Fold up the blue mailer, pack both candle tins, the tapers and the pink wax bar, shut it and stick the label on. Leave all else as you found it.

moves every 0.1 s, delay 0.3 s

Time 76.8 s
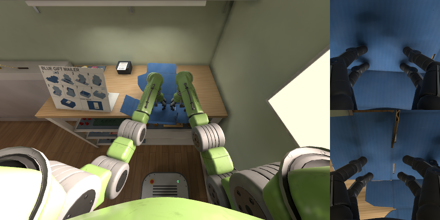C555 R523654366500600500400500507065t518460646i518540646m482532647r482469647e537599291 L484662375500600501400500503065t518540646i518460647m482460646r482539647e463608301 E500555

Rm500487495r500513495
Rm500488495r500513494
Rm500489496r500511495
Rm500490496r500510495
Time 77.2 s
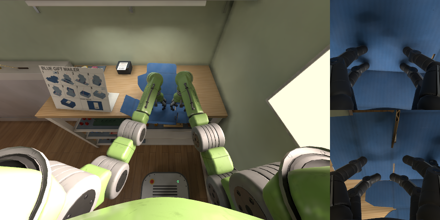C555 R523654366500600500400500507065t518460646i518540646m482515642r482486643e537599291 L484662375500600501400500503065t518540646i518460647m482460646r482539647e463608301 E500555

Rm500490496r500510496 Lr500509501
Rm500490495
R499501499m500489495
R493503496r500511495
R488506493
R486508492 Lr500509500
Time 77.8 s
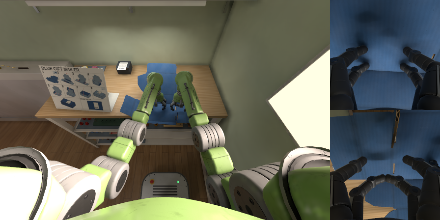C555 R523654366500600500400500507065t518460646i518540646m482506639r482494639e537599291 L484662375500600501400500503065t518540646i518460647m482460646r482539647e463608301 E500555

R488508493
R493506495
Rr500511494
R499500500
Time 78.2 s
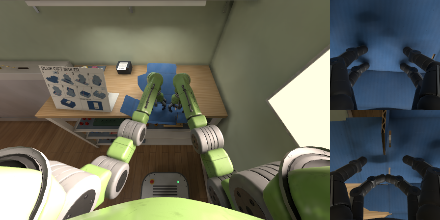C555 R519656364500600500400500507065t518460646i518540646m482506640r482495640e536600289 L484662375500600501400500503064t518540646i518460647m482460646r482540647e463608301 E500555

Lr500506501
R500497500t500505500i500495500m500511504r500489504 L499508497r500505501
R502482501t500501500i500499500m500535507r500465507 L499504497
R504467502500499500500 L499499497r500505501
R509463504500493500500t500498500i500502500 L497496495r500504501
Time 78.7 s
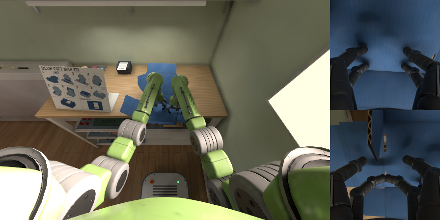C555 R517658363500600500400500507065t518460646i518540646m482506640r482495640e536601288 L484662375501600501400501503064t518540646i518460647m482460646r482542646e463608301 E500555

R514470503500486499500 L494495494500501500500r500500501
R520478502501479498500m500503500 L490495492500502500500i500504499r500495499
R524482502502475498500r500499500 L488497492500502500500i500508499r500494499
R525485503502473498500 L487499492500502500500i500508499
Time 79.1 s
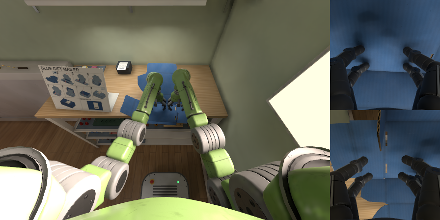C555 R519647363500600500400500504062t518461646i518539646m482537647r482463647e536596288 L484661373500600500400500503072t518540646i518453648m482460646r482546647e463607299 E500555

R526485504502473498500 L488501493500502500500
R524487503501474498500 L493504495
R522487503501476497500 L497507498r500499500
R521488503502477498500e507505505 L499509499e500501501
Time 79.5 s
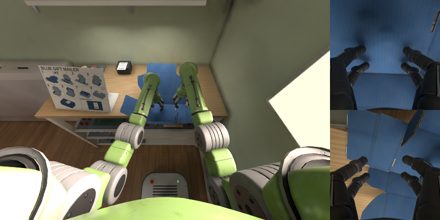C555 R528639365502600503404503471063t518461646i518540646m482540647r482460647e539594289 L479660371500600500400500506067t518540646i518458647m482460646r482541647e460609297 E500555

R521490503502477499500 L500508499
R520501505503475505500 L503509499
R518513509503473511500 L507509500499498501500
R517522511503473514500 L511509501499497500500i500500501r500498501
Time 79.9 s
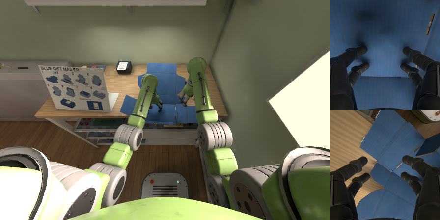C555 R537634367503600506420506440064t518461646i518540646m482540647r482460647e542595290 L477662370500600501400500507065t518540646i518459646m482460646r482541646e459610295 E500555

R517523512504472515500 L513509501499497500500m500498501r500496501
R517522512504472515500 L513509501499497500500i500497502r500494501
R517521511504472516500 L512509500499497500500i500495502m500497501r500493501
R517521511504473516500 L511509499499497500500i500494502r500493501
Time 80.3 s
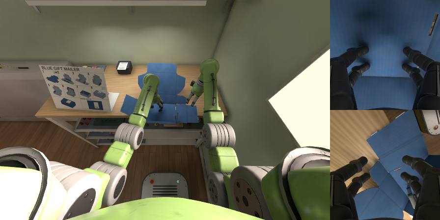C555 R545637371488599508447501415064t518461646i518540646m482540647r482460647e549600293 L479662372500600501400500505062t518541646i518463646m482462646r482544646e461608298 E500555

R516520510504475514500 L511509499499497500500i500492501r500493500
R510513507503484509500 Li500491501m500497501r500493500
R503505502502493503500 Li500490501m500497501
R499500499501499500500 Lm500496501
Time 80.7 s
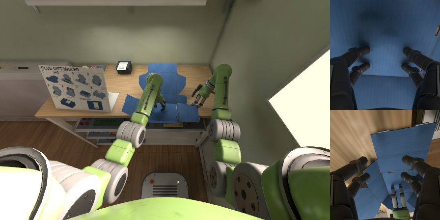C555 R551646375464593504484498401064t518460646i518540646m482540647r482460647e558602299 L484661373500600501400500501060t518541646i518465646m482461646r482542647e462607298 E500555

R498499499 Li500490502
L501509497i500490502
R500501503
R496510515500502500500 Li500490501
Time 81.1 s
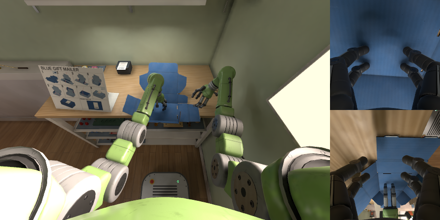C555 R553649376456590500499500400064t518460646i518540646m482540647r482460647e561602302 L485661373500600501400500499062t518541646i518463646m482461647r482540646e463607299 E500555

R491519528500503500500
R485522533500504501500 Li500489501r500496501
R479518528501503503500
R471511517501502506500 Li500488501
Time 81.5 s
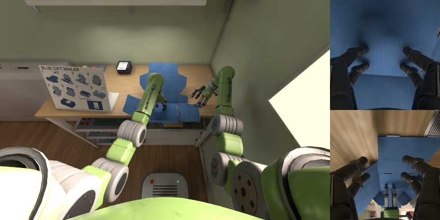C555 R553651379456590501498500400064t518460646i518540646m482540647r482460647e561602304 L485661373500600501400500499063t518541646i518462647m482460647r482539646e463607299 E500555

R467505505501502507500 Lr500497501
R474501490501501507500 Lm500497500
R486499478501500507500
R495497471501500507500 Li500489501
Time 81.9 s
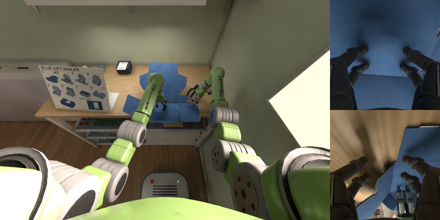C555 R544658390452588502495499400064t518460646i518540646m482540647r482460647e559601313 L485661373500600501400500499064t518541646i518461647m482460647r482539647e463607299 E500555

R498496468500500507500 Lr500498500
R497494467500500508500 Li500488501m500499500
R492491470500500510500 Lr500498500
R484489476500499508500r500504500 Lm500501500
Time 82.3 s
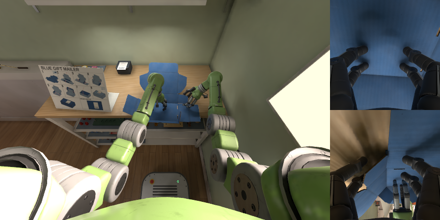C555 R537657383444583504494500400064t518460646i518540646m482540647r482459647e558607305 L485661373500600501400500499064t518541646i518461647m482458647r482539647e463607299 E500555

R477487484500499506500 Lr500498500
R471488493r500505499
R468491500r500505499 Lr500498500
R468495507 Lm500501500
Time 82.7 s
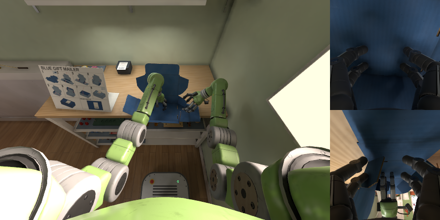C555 R533654371435576505493500400064t518460646i518540646m482540647r482457647e557612293 L485661373500600501400500499064t518541646i518461647m482458647r482539647e463607299 E500555

R471501511r500502500 Li500487501r500499501
R476504513
R481507514r500500501 Lm500502500
R484508514r500499501
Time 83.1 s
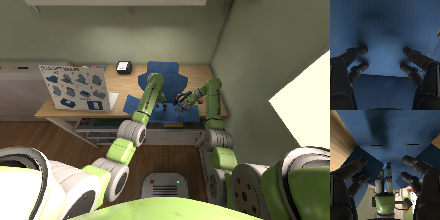C555 R521650371434575504494500400064t518460646i518540646m482540647r482462646e552613292 L485661373500600501400500499064t518541646i518461647m482459647r482539646e463607299 E500555

R488508512r500498501
R504500502t500499500r500498500
R521490491
R533490488
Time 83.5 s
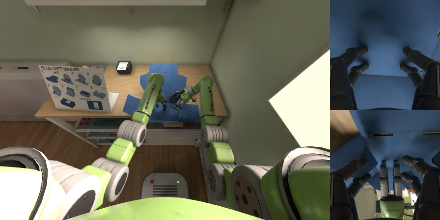C555 R512652376433574504494500400063t518461646i518540646m482540647r482462647e549612297 L485661373500600501400500499064t518541646i518460647m482460647r482540647e463607299 E500555

R538495490t500498500 Lr500500501
R541498494t500499500 Li500487500
R540498496
R527498498
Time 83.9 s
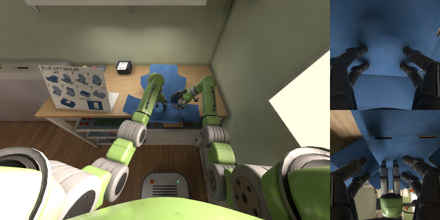C555 R518650375433574505494500400064t518460646i518540646m482540647r482461647e552612296 L485661373500600501400500499065t518541646i518460647m482460647r482539647e463607299 E500555

Lm500499500
Li500493501m500499500
Li500494501
Li500495501
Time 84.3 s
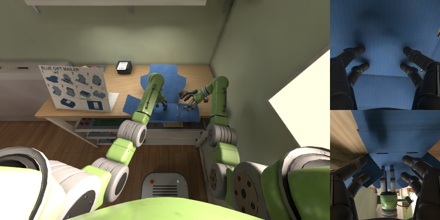C555 R533650373433574504494500400065t518460646i518540646m482540647r482460647e557610295 L485661373500600501400500499069t518541646i518455646m482461646r482540647e463607299 E500555

Li500497501
R500498501499502499500
R500493502496510496500 Li500498501
R499487502492519493500 Li500499501r500499500
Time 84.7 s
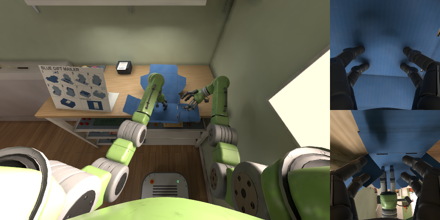C555 R533650373433574504494500400065t518460646i518540646m482540647r482460647e558610295 L485661373500600501400500499070t518541646i518455646m482460646r482540647e463607299 E500555

R498484502490525491500 Li500499501
R498483502490526491500 Li500500501
R499483503489526491500 Li500501501r500498500
R499483503489526491500
